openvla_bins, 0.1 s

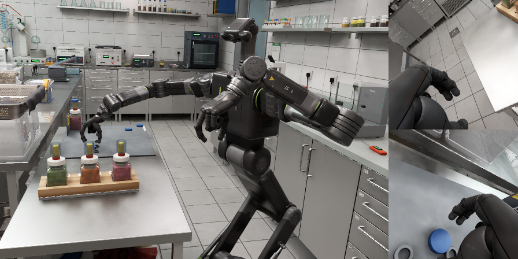R -512 53 1734, -5 96 27, -98 -9 17, 61, tips 15 9 124, 24 84 125, 6 85 125, -10 40 66, -21 39 60. L 52 20 1008, -5 97 26, 95 -4 32, 37, tips 15 -21 125, 24 -73 125, 7 -73 125, -10 -40 66, -21 -39 59. Base. Camera 585, 5 -96 -26

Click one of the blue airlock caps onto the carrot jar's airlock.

128 128 128 128 128 128 162 128 128 128 128 128 128 128 128 128 128 128 128 128 128 128 128 128 128 128 128 128 99 128 128 128 128 128 128 128 128 128 128 128 128 128 128 128 128 128 128
